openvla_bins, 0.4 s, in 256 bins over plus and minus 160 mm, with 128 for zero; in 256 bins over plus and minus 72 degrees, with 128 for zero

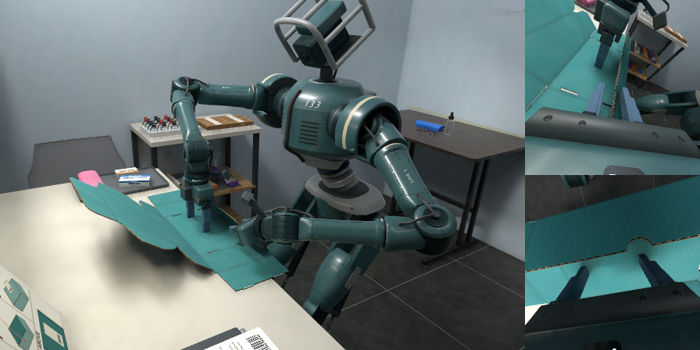R -183 130 1177, -3 93 37, 56 32 -76, 90. L -59 133 1063, -52 9 85, 77 -37 52, 29. Base. Camera 1374, 3 -93 -37

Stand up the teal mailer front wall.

128 128 128 128 128 128 209 169 109 132 106 129 138 65 128 128 128
